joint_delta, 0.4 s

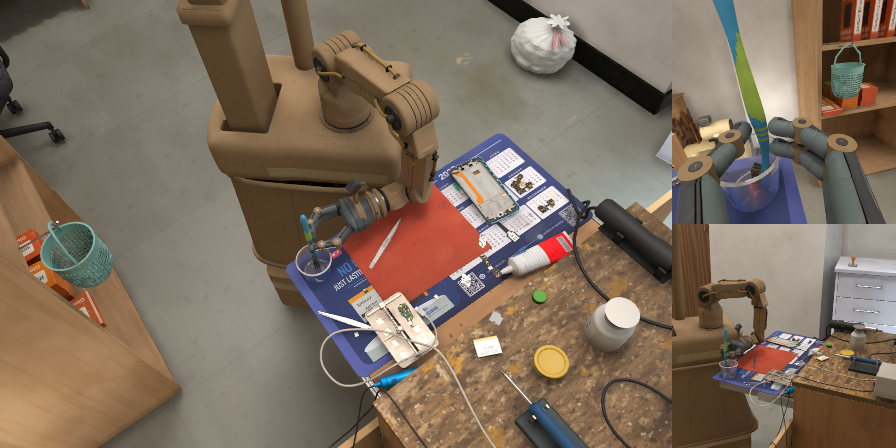R joints 47 68 115 -119 112 -120, 38 -307 79, -82 -57 4, -57 82 -6, 15, tips 0 -34 125, 10 -5 113, -10 -5 113. Torso joints 264. Camera 270 -796 981, -18 49 -85, 98 17 -10

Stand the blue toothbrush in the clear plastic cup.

R500500500500500500504t500496497i500500501m500500501
